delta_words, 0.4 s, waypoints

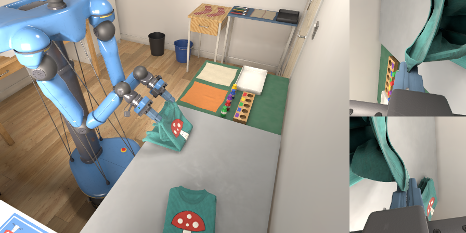R -77 781 818, 75 57 -33, 52 -82 -23, 6. L -11 781 967, 75 57 -33, -52 82 22, 4. Base. Camera 958, 0 68 73, 100 -1 0

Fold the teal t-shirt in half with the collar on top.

R left 7 up 6 away 2 tipaway 0 close 6 L left 7 up 5 away 2 tipaway 0 close 4 B500500500
